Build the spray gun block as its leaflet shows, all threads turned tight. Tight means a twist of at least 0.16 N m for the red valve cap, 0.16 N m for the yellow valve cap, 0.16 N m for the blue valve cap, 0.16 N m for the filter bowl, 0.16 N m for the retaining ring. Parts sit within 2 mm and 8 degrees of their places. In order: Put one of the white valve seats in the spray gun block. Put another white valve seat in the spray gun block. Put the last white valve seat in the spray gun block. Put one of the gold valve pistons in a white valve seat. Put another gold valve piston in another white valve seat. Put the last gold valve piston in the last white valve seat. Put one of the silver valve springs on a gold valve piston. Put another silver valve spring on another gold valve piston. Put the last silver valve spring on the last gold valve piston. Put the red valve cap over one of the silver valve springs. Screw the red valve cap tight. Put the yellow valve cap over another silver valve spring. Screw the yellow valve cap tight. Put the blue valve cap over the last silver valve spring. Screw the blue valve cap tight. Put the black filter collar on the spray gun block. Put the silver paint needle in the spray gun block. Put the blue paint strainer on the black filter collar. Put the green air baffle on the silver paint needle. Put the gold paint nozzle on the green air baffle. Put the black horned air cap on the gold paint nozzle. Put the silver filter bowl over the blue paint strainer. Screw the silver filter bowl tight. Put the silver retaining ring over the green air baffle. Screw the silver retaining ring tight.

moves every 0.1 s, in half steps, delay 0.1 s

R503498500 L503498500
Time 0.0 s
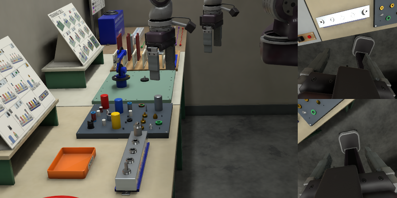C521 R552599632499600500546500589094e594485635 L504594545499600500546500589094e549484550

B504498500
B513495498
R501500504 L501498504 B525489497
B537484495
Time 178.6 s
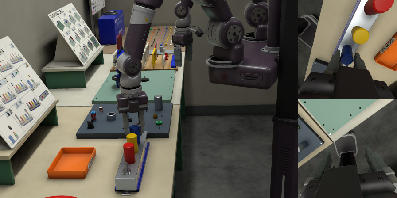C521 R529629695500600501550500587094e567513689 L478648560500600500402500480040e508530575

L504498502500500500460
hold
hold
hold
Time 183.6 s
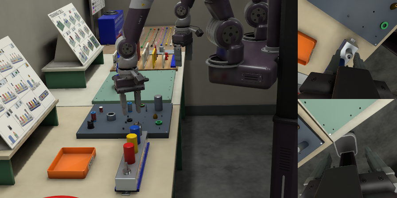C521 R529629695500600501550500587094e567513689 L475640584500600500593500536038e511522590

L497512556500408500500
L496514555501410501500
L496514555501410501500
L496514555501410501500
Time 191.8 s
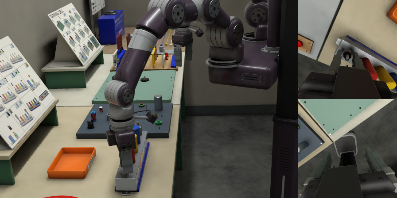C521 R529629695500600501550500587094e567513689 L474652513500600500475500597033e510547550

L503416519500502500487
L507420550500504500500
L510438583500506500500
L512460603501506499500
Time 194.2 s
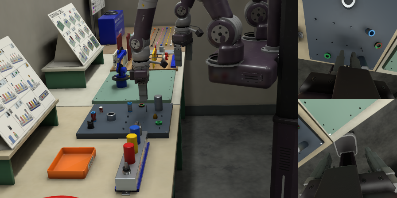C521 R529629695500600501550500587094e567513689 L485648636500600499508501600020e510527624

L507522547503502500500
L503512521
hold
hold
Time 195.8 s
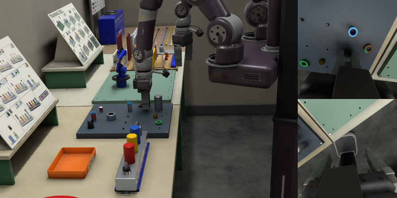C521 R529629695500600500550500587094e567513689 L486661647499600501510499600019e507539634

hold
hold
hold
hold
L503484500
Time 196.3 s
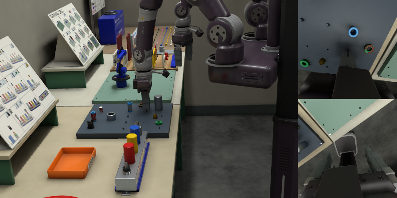C521 R529629695500600500550500587094e567513689 L486661647500600501510499600002e507539634

L501466499
L501452489
L500448473501500499500
L496450445
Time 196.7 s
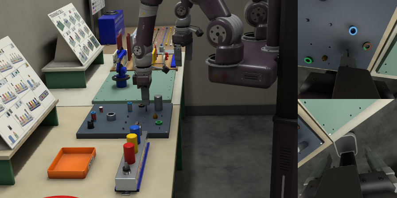C521 R529629696500600500550500587094e567513689 L486654646500600501510499600002e510531630

L494454419503500500500
L492458402504500499500
L493460396504500499500
L493464396504500499500
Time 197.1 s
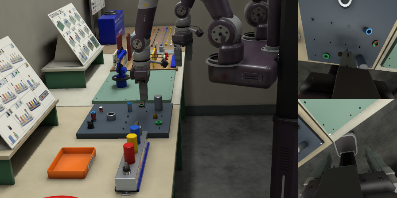C521 R529629695500600500550500587094e567513689 L485646631500600504510496599002e511525619

L493466396
L493468396501500499500
L491472395504500499500
L491474395
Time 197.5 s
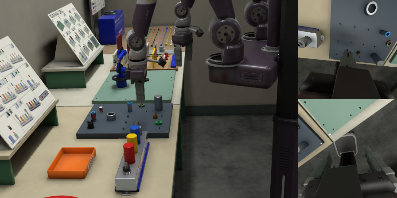C521 R529629695500600500550500587094e567513689 L482638609500600508510492599002e514519603

L493476393501500499500
L493480396501500499500
L492486402501500499500
L495498426500500500500
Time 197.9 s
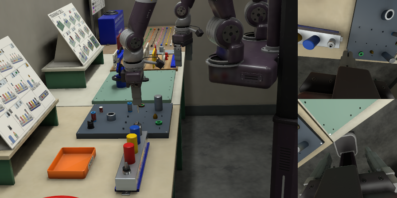C521 R529629695500600500550500587094e567513689 L480633587501599512509488599002e516518589

L498506456
L500504479
hold
L503498500
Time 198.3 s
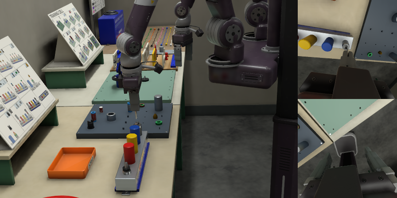C521 R529629695500600501550500587094e567513689 L479634576501599512509488599002e515520583

hold
L503500500
L506508500
L507514502
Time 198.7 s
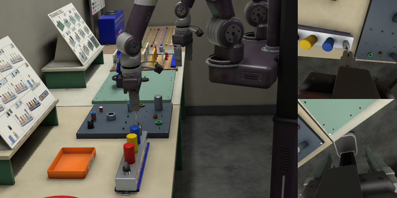C521 R529629695500600501550500587094e567513689 L479634576501599512510488599002e515520583

L506514503
L504508502
L504504499
L503502497
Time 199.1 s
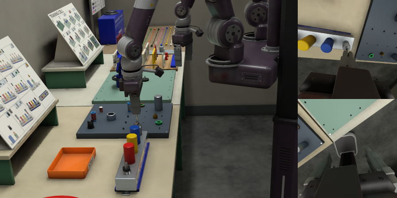C521 R529629695500600501550500587094e567513689 L480637576501599512510488599002e514521582

L503502497
L503502497
L504502502493500501500
L504502504486500502500
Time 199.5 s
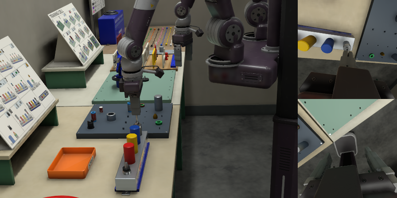C521 R529629695500600501550500587094e567513689 L480637575501599512510488599002e514522582

L503502506483500502500
L503502506486500502500
hold
L503498503497500500500
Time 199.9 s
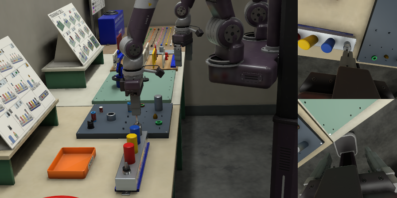C521 R529629695500600501550500587094e567513689 L480638576499600501509499600002e514521586

hold
L503498500
hold
L503506500
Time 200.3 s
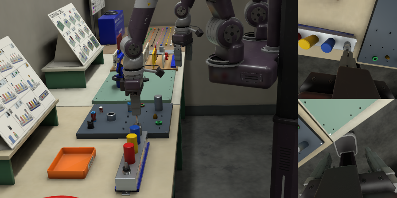C521 R529629695500600501550500587094e567513689 L480638577500600500509500600002e513521586

L503514500
L503520500
L504522502
L504520502
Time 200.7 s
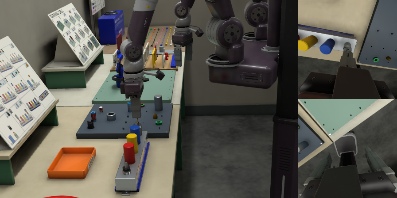C521 R529629695500600501550500587094e567513689 L480641576500600500509500600002e512523586

L501516501500500500513
hold
L503500500
hold
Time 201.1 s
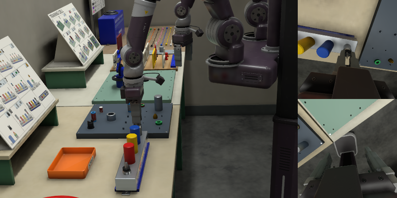C521 R529629695500600501550500587094e567513689 L480645577500600500509500600015e509526585

L504498502
hold
hold
hold
L503484500
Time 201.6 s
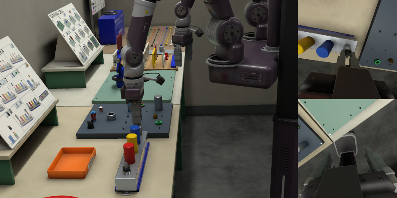C521 R529629695500600501550500587094e567513689 L480645577500600500509500600015e510526585

L503468500
L503454503
L502448511
L497456538
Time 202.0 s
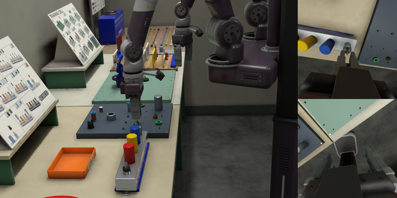C521 R528629695500600501550500587094e567513689 L480640577500600500509500600015e513522586

L492470566500500500519
L490484590
L488492600
L486498604
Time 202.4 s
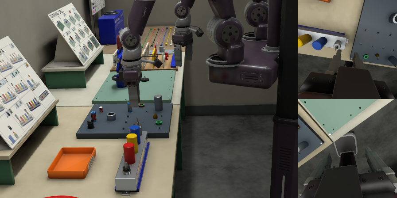C521 R529629695500600501550500587094e567513689 L478633589500600500509500600034e516517594

L486502604
L487506606
L487510606
L487516606
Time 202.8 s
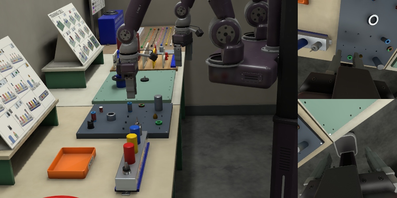C521 R529629695500600501550500587094e567513689 L475633611500600500509500600034e513519606

L488522603
L489528601
L489534596
L490546587
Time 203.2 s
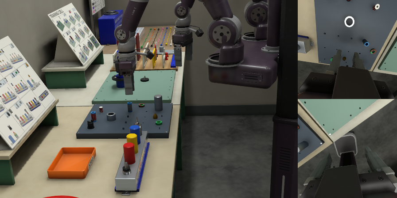C521 R529629695500600501550500587094e567513689 L472638633500600500509500600034e510524619

L492556572
L495550545
L499536520
L503520506
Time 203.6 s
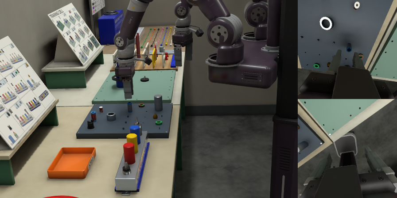C521 R529629696500600500550500587094e567513689 L469649648500600500509500600034e504536629

hold
hold
hold
L500510500
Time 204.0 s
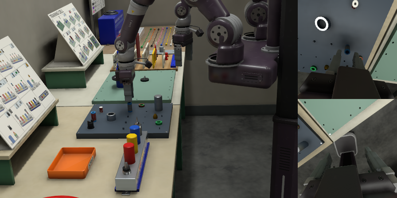C521 R529629695500600501550500587094e567513689 L469651649500600501509499600034e504536630

L500522500
L501528499
L501528499
L503524500
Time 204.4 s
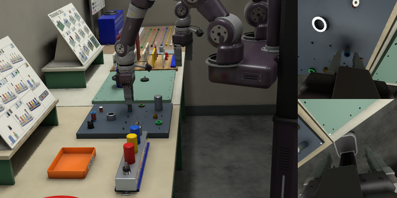C521 R529629695500600500550500587094e567513689 L469655649500600501509499600034e502539630

L503516500
hold
hold
hold
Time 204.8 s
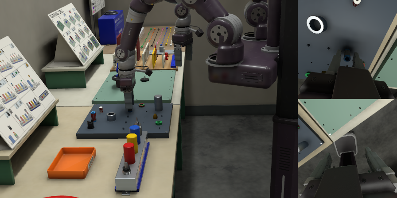C521 R529629695500600500550500587094e567513689 L469659649500600501509499600034e501542631

L500498500500500500478
hold
L503498500
hold
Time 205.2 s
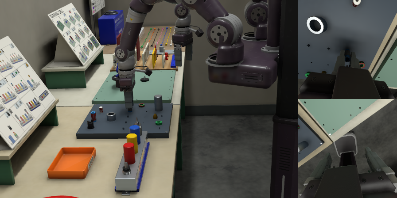C521 R529629695500600500550500587094e567513689 L469659649500600501509499600017e501542631

hold
L501498499499500501494
hold
hold
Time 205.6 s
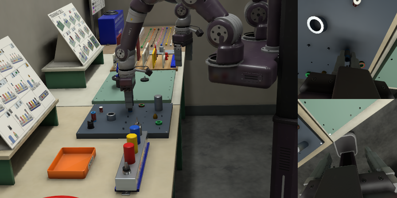C521 R529629695500600500550500587094e567513689 L469659649500600500509500600017e501542631

L501484499
L502470490
L503462462
L505460431500500500500
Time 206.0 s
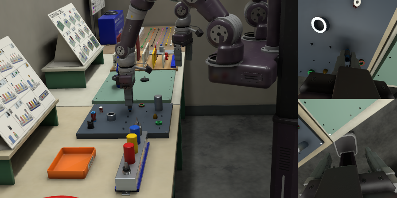C521 R529629696500600500550500587094e567513689 L469655647499600500509500600017e502540630

L505460410
L505464398
L505468395
L505470395
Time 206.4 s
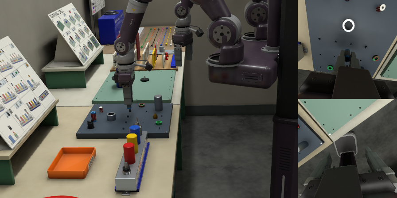C521 R529629695500600500550500587094e567513689 L470647628499600501510499600017e504531619

L506472393
L506474390
L506476393
L506476393
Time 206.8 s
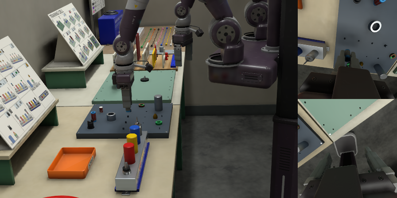C521 R529629695500600500550500587094e567513689 L470642605499600501510499600017e506526604

L506478390
L506480390
L506480390
L506482390
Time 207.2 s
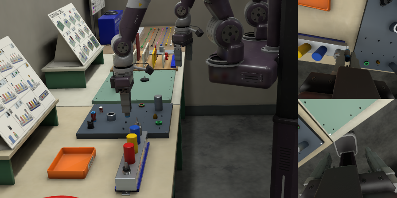C521 R529629695500600500550500587094e567513689 L471638582499600501510499600017e509523591

L506484390
L506484390
L506486390
L504488391
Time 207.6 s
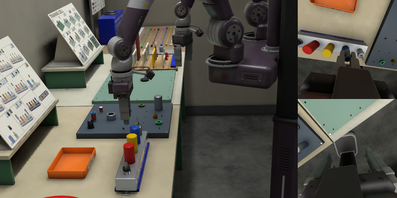C521 R529629695500600500550500587094e567513689 L472635559499600501510499600017e511523579

L506492390
L506494390
L507500391
L506504390
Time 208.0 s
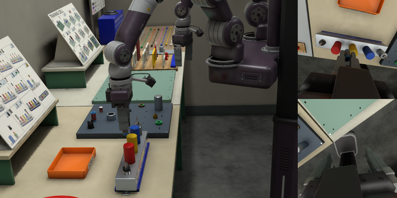C521 R529629695500600500550500587094e567513689 L472633536499600501510499600017e513527567

L505514395
L505524407
L505530437
L503530468
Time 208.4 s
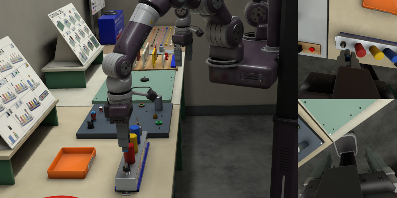C521 R529629695500600500550500587094e567513689 L473637515500600501510499600017e512536554

L502518490
hold
hold
L503498500
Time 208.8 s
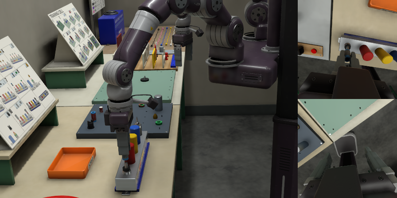C521 R529629695500600500550500587094e567513689 L473640513499600500510500600017e512540552

L503500500
L503506500
L503512503
L503512503
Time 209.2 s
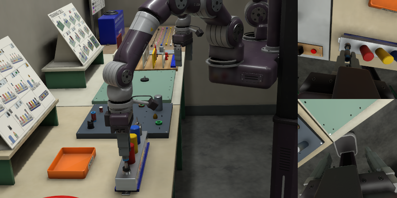C521 R529629695500600501550500587094e567513689 L473642512499600500510500600017e512541551

L501512501500500500500
L501512501
L501510501
L503504500
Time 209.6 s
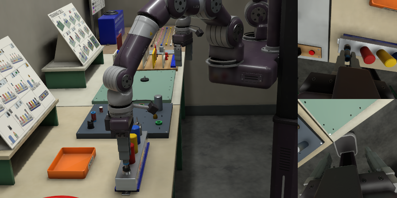C521 R529629695500600501550500587094e567513689 L473645513500600500510500600017e511543551

hold
hold
hold
L501504501
L501508501
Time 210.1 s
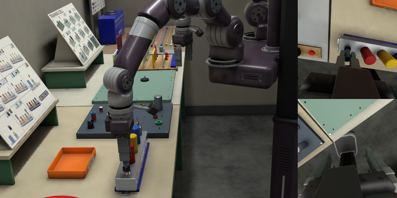C521 R529629695500600501550500587094e567513689 L473645513500600500510500600017e511543551

L501510501
L501508501500500500512
hold
hold
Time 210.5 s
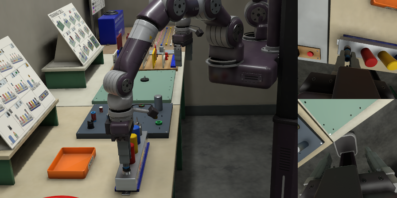C521 R529629695500600501550500587094e567513689 L473648513500600500510500600028e510545550

hold
L504498502
hold
L503498500
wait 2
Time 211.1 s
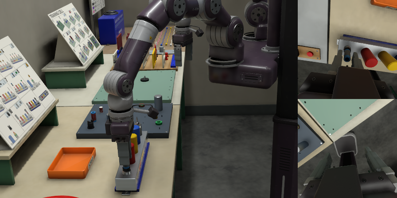C521 R529629695500600501550500587094e567513689 L473648513500600500510500600029e510545550

L501482501
L503464503
L504442507500498500500
L508430517500496500513
